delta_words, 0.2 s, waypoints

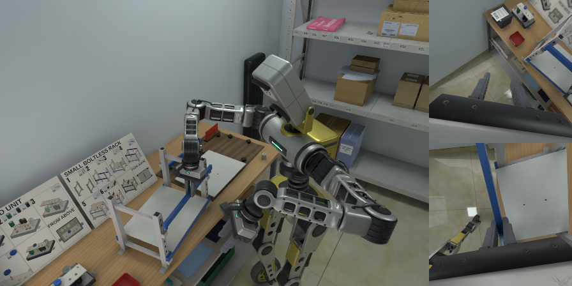R -127 880 960, -7 98 -16, -90 1 43, 12. L 3 762 619, -54 84 -4, -8 -1 100, 45. Base. Camera 1943, -2 55 83, 100 3 0

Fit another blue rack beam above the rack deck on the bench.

R left 9 down 13 away 4 tipaway 0 close 12 L right 0 B500500500
